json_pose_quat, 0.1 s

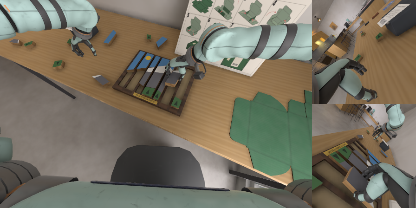R 497 -61 867, -2 -4 -100, 48 88 -5, 37, tips 12 15 104, 21 64 105, 5 65 105. L 622 371 867, 0 0 -100, 5 -100 0, 53, tips 13 -6 105, 20 -72 105, 6 -72 105. Base. Camera 193 3 1240, 41 3 -91, 5 -100 -1
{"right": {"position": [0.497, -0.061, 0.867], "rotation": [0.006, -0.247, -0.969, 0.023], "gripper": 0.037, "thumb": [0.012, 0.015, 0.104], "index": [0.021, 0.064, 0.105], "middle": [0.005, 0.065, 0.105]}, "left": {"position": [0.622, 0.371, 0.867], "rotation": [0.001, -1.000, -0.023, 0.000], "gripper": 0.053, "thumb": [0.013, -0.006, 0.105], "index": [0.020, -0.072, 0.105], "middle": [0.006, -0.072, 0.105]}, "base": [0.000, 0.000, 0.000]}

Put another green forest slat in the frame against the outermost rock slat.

{"right": {"position": [0.496, -0.060, 0.867], "gripper": 0.023, "thumb": [0.013, 0.031, 0.100], "index": [0.019, 0.055, 0.104], "middle": [0.005, 0.058, 0.104]}, "left": {"position": [0.622, 0.373, 0.867], "rotation": [0.000, -1.000, -0.022, 0.000], "thumb": [0.012, -0.007, 0.105], "index": [0.020, -0.071, 0.105], "middle": [0.006, -0.071, 0.105]}, "base": [0.014, 0.052, 0.051]}
